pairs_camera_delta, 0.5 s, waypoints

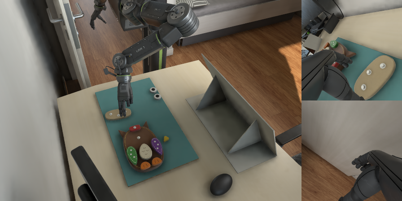R -387 -568 1709, 26 59 77, -90 44 -3, 81, tips 13 -10 103, 18 89 104, 3 90 105, -11 90 102, -24 88 86. L -123 25 1013, 0 68 74, -6 -73 68, 81, tips 12 10 103, 20 -89 104, 5 -89 105, -8 -34 56, -18 -33 50. Base. Camera 1571, 0 -67 -74

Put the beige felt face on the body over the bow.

R: position x=+0 y=+0 z=+0 | L: position x=-1 y=+2 z=+0 thumb thumb_x=+0 thumb_y=+0 thumb_z=+0 index index_x=+0 index_y=+1 index_z=+0 middle middle_x=+0 middle_y=+0 middle_z=+0 ring ring_x=+0 ring_y=+0 ring_z=+0 little little_x=+1 little_y=+0 little_z=-1
